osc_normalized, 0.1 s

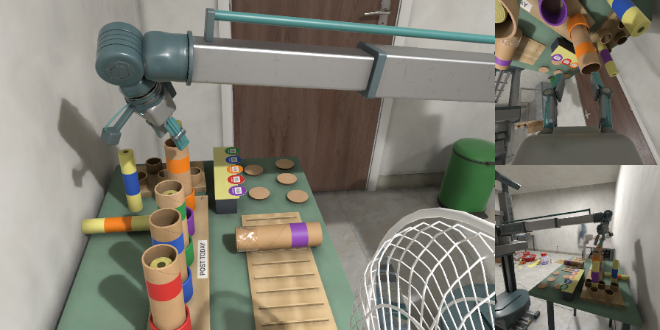R 1007 1 241, -21 -48 -85, 73 -66 19, 46. Base. Camera 923 722 599, -8 -85 -51, -100 9 0

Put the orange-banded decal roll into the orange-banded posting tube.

[0.017, 0.012, -0.056, 0.024, -0.061, -0.082, 0.05, 0.000, 0.000, 0.000]
